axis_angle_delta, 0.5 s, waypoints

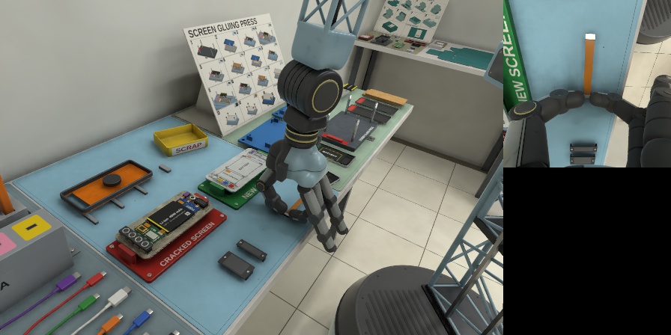R 578 22 808, -2 2 -100, -78 63 3, 6, tips 0 -16 158, 30 111 168, 0 13 160, -30 111 168. Camera 740 554 1285, -12 -82 -56, -99 7 10

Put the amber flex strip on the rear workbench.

position: 0.0 0.0 0.0; gripper: 1.0; thumb: 0.0 -0.2 0.0; index: 0.0 0.4 -0.3; middle: 0.0 0.2 0.0; ring: 0.0 0.4 -0.3
